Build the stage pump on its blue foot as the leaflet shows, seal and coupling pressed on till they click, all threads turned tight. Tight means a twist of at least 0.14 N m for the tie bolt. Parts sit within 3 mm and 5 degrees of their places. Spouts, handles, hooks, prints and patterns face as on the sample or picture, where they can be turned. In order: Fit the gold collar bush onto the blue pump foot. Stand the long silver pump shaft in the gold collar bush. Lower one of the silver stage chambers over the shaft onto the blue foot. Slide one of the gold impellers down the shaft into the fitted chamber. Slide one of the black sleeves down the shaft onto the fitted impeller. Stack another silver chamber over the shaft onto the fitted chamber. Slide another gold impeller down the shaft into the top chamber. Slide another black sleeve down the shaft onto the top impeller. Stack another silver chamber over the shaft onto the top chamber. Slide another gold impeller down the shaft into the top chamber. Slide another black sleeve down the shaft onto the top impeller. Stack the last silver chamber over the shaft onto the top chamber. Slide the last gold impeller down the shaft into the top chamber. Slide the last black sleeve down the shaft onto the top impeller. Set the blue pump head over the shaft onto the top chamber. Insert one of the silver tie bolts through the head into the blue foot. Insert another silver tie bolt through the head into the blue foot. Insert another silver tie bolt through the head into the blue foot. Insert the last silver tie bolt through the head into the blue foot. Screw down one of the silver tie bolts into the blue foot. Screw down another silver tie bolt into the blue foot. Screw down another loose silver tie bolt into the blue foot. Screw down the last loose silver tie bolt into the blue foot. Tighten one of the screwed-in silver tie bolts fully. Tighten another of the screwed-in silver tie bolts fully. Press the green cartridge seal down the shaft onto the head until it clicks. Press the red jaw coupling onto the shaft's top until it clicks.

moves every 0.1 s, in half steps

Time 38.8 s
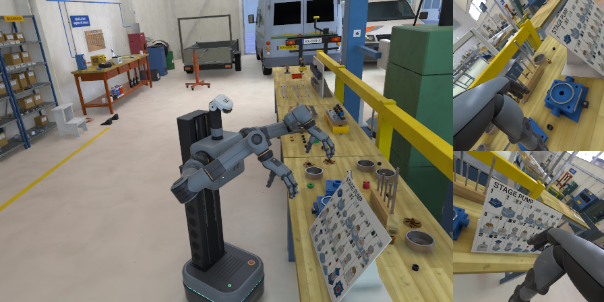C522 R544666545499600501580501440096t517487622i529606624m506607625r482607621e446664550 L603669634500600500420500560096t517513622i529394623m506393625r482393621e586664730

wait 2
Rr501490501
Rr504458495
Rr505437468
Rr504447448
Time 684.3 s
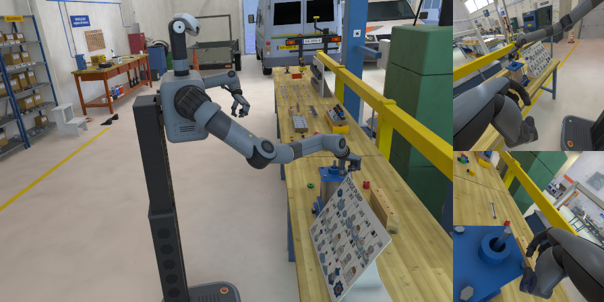C522 R623676585505600503582494557009t517528607i526564609m506543575r487540566e523619526 L506635697472590468425500566010t518472608i526435609m506456574r487460567e417594712

R502506501500454500500
R500508500500474500500
R500508500500490500500
R500512500
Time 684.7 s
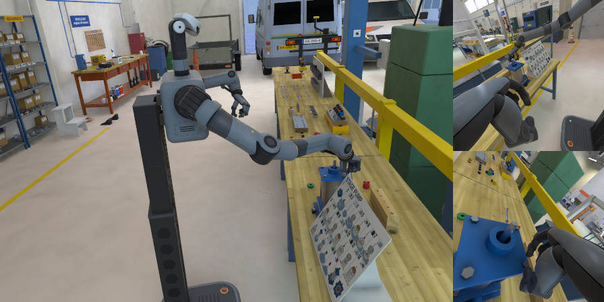C522 R623678585505600504571494570009t517528607i526564609m506543575r487540566e526615527 L506635697472590468425500566010t518472608i526435609m506456574r487460567e417594712

R500510500t500502500i500497500
R500510500t500504500i499495500
R502510501500502500500
R501504503500504500500t500503500i499495500
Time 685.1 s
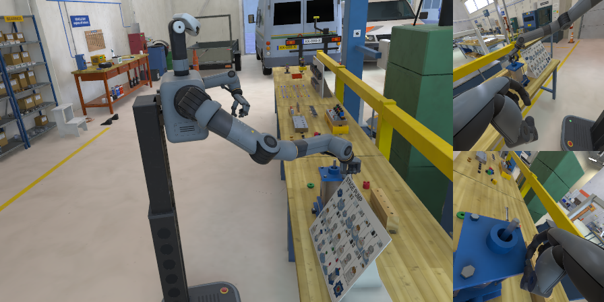C522 R624680585505600504571494570003t517532607i525560609m506543575r487540566e526615529 L506635697472590468425500566010t518472608i526435609m506456574r487460567e417594712

R502502501500506500500i499495500
R500502500500506500500t500497500i499495500
R500502500500508500500t501502499i500496498
R501502498500508500500t502512494i499489492m500500498r500501498
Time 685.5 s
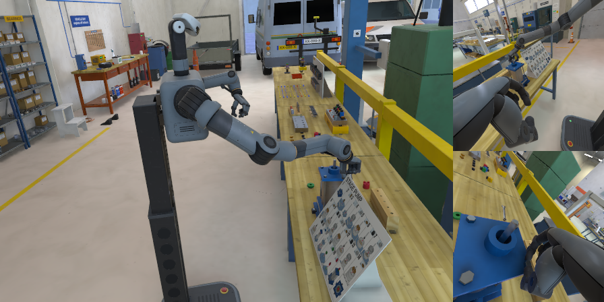C522 R624680585505600504575494566002t517531607i525556609m506543575r487540566e526616529 L506635697472590468425500566010t518472608i526435609m506456574r487460567e417594712

R499502497500510500500t504521490i499482486m500500497r500500497
R499500497500524500500t504522488i499480485
R499500497500542500500t504524487i498478484m500500497r500500497
R499500497501552498500m500500497r500500497
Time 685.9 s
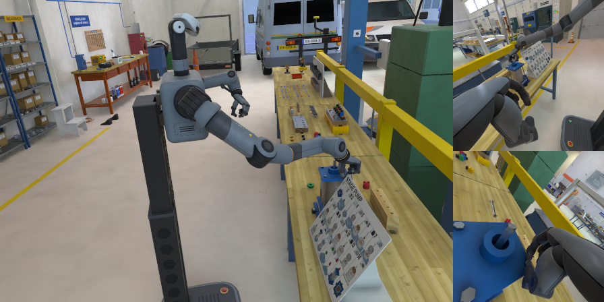C522 R623680585505600503588494548000t515533607i525556609m506544571r487540563e524619529 L506635697472590468424500566010t518472608i526435609m506456574r487460567e417594712

R498502496501554498500m500500497
R499502495500552500500t507524486i498478482m500500497r500500497
R499502495500552500500
R500502493500554500500m500500497r500501497
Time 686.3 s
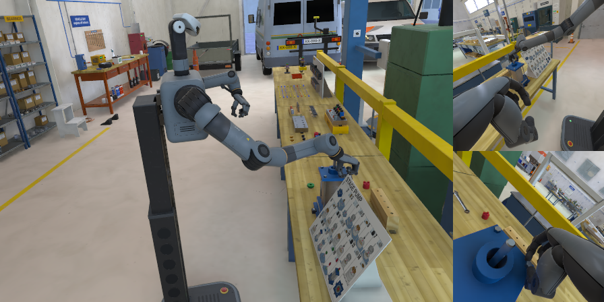C522 R623680585507600500599493511000t511534607i525556610m506544568r487540559e520624534 L506635698472590468424500566010t518472608i526435609m506456574r487460567e417594712

R500502493500550500500
R500502493500532500500t512523485m500500497r500501498
R499502490 L500498496
hold
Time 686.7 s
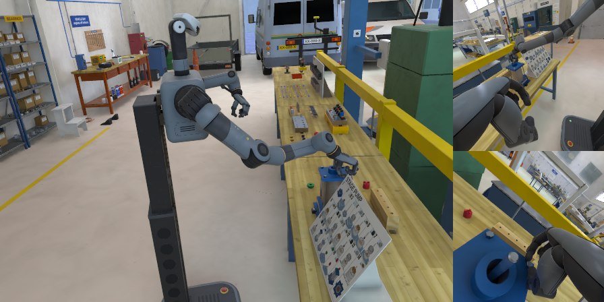C522 R623680586507600499599493493000t510534607i525555610m506544564r487542557e519625540 L506635698472590468424500566010t518472608i526435609m506456574r487460567e417594712

Rm500501499r500501499
Rt511518490i499483487
R499500490t504506497i500493496
R499496490t500499500i500501500m500499501r500499501e503498490
R496492491t500498500e503498488
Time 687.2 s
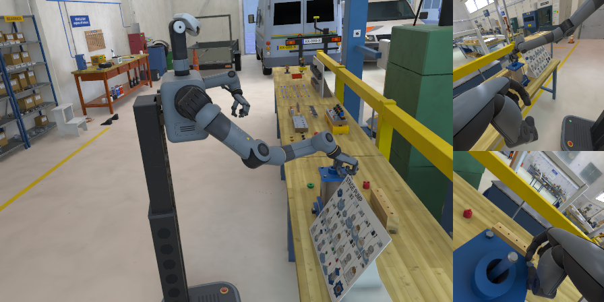C522 R623679585507600499599493492000t510534607i525556610m506544564r487542557e519625539 L506635698472590468424500566010t518472608i526435609m506456574r487460567e417594712

R495488493t500497500i500502500e501500491 L498498496
R495480497t499496500i500502500e501500494
R497476501t501494500i501506499m500500501r500500501
R500482504t504494500i501508499m500500505r500499505
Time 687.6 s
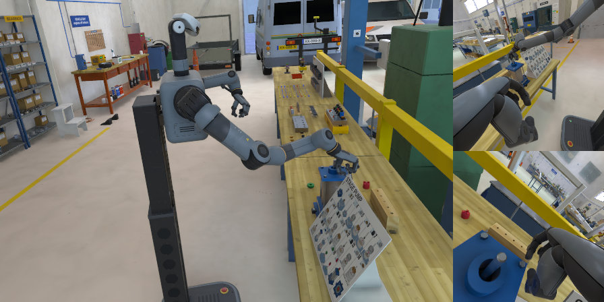C522 R622675584507600499599493492006t510529607i525561610m506543565r487541558e519625537 L506635697472590468425500566010t518472608i526435609m506456574r487460567e417594712

Rt506497500i501506499m500500506r500499505 L498502503
Rt505499501m500500506r500499506 L499500502
Rt504501501m500501505r500500505
R500500500500494500500i500499500m500501505r500500504
